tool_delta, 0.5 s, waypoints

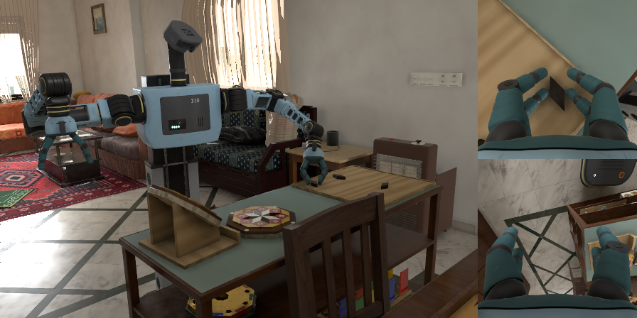R -516 280 1199, 0 100 0, 89 0 46, 112, tips 19 -66 131, 19 66 131, -19 66 131, -19 -66 131. L 279 486 1601, -8 80 -60, -99 0 13, 27, tips 19 21 131, 19 -22 131, -19 -22 131, -19 22 131. Base. Camera 1342, -1 24 97, 100 4 0

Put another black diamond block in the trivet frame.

R500500500t500500500i500500500m500500500r500500500 L503499497500500500480t500489497i500517495m500516495r500483495 B500500500
